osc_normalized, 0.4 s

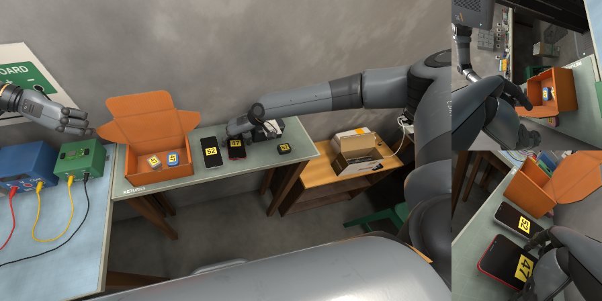R 558 -145 19, 8 -2 -100, 22 97 0, 55, tips 17 -3 124, 28 95 125, 6 43 75, -13 40 66. L 578 308 201, 45 -43 -78, 69 72 0, 21, tips 17 -20 123, 26 -72 125, 6 -44 75, -13 -40 67. Base. Head -12 55. Camera 120 -14 619, 56 -11 -82, -20 -98 0

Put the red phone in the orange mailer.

[0.002, 0.001, -0.004, 0.000, 0.000, 0.000, 0.15, -0.001, 0.070, 0.000, -0.006, -0.078, 0.000, 0.000, 0.000, 0.000, 0.000, 0.000, 0.000, 0.000, 0.000, 0.000, 0.000, 0.000, 0.000, 0.57, 0.000, 0.000, 0.000, 0.000, 0.000, 0.000, 0.000, 0.000, 0.000, 0.000, 0.000, 0.000, 0.000, 0.000, 0.000, 0.000, 0.000]
